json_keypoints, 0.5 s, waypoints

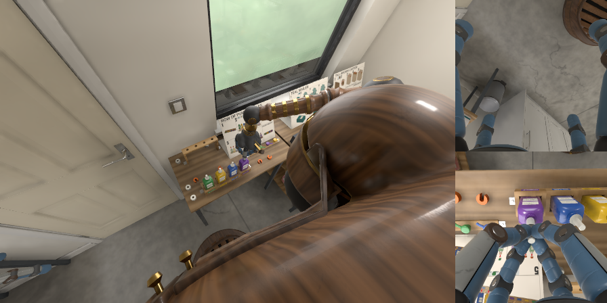R 438 -410 1007, -2 2 -100, 77 64 0, 5, tips 0 -12 179, 12 0 180, 0 13 180, -13 0 179. L 366 514 1194, 0 0 -100, 0 -100 0, 195, tips 0 110 179, 110 0 179, 0 -110 179, -110 0 179. Base. Head -35 55. Camera 93 -41 1738, 47 -33 -82, -57 -82 0
{"right": {"points": [440.3, -412.5, 1126.7, 428.5, -418.3, 1006.8, 448.2, -402.1, 1006.8], "thumb": [0.0, -11.8, 179.5], "index": [12.4, 0.2, 179.7], "middle": [-0.1, 13.3, 179.9], "ring": [-13.1, 0.2, 178.9]}, "left": {"points": [365.9, 514.3, 1313.8, 365.7, 406.4, 1194.0, 365.7, 621.8, 1193.7], "thumb": [0.0, 109.8, 178.8], "index": [109.8, 0.0, 178.8], "middle": [0.0, -109.8, 178.8], "ring": [-109.8, 0.0, 178.8]}, "base": [0.0, 0.0, 0.000], "head": [-0.607, 0.963]}

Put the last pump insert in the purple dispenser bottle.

{"right": {"points": [439.6, -411.5, 1095.9, 430.5, -415.9, 975.9, 445.9, -403.2, 975.9], "thumb": [0.0, -3.8, 175.4], "index": [1.4, 0.2, 173.7], "middle": [0.9, 1.2, 173.9], "ring": [-5.0, -0.8, 174.8]}, "left": {"points": [365.8, 514.4, 1314.0, 365.8, 406.5, 1194.2, 365.6, 621.9, 1193.8]}, "base": [0.1, 0.0, 0.000]}
